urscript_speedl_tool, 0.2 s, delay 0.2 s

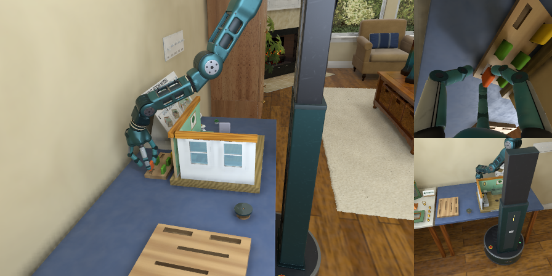R -263 580 971, 16 99 -4, 96 -16 -21, 40, tips 0 -31 152, 24 14 156, -24 14 155. Base. Camera 631, -2 44 90, 100 5 0

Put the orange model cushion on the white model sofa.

speedl(in_tool([0.000, 0.000, 0.000, 0.00, 0.00, 0.00]), a=5)
rq_move(211)
set_thumb([0.000, 0.000, 0.000])
set_index([0.000, 0.000, 0.000])
set_middle([0.000, 0.000, 0.000])
set_base([0.000, 0.000, 0.00])
